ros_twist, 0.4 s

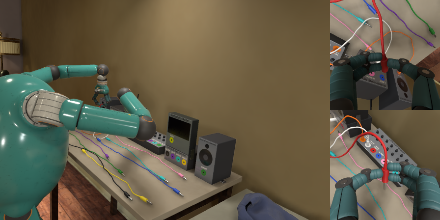R 553 1 203, 67 39 -63, 68 -66 32, 6, tips 0 -11 128, 12 11 129, -12 12 130. L 493 330 198, 6 13 -99, -57 82 7, 6, tips 0 11 129, 12 -12 130, -12 -12 131. Base. Camera -238 -1085 554, 66 72 -22, 75 -65 9

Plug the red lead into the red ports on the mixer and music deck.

right_twist: {linear: {x: 0.068, y: 0.124, z: 0.015}, angular: {x: 0.47, y: -0.35, z: -0.35}}
right_gripper: {position: 0.000}
right_thumb: {thumb_x: 0.000, thumb_y: 0.000, thumb_z: 0.000}
right_index: {index_x: 0.000, index_y: 0.000, index_z: 0.000}
right_middle: {middle_x: 0.000, middle_y: 0.000, middle_z: 0.000}
left_twist: {linear: {x: 0.058, y: 0.011, z: -0.013}, angular: {x: 0.00, y: 0.04, z: -0.68}}
left_gripper: {position: 0.000}
left_thumb: {thumb_x: 0.000, thumb_y: 0.000, thumb_z: 0.000}
left_index: {index_x: 0.000, index_y: 0.000, index_z: 0.000}
left_middle: {middle_x: 0.000, middle_y: 0.000, middle_z: 0.000}
cmd_vel: {linear: {x: 0.000, y: 0.000}, angular: {z: 0.000}}
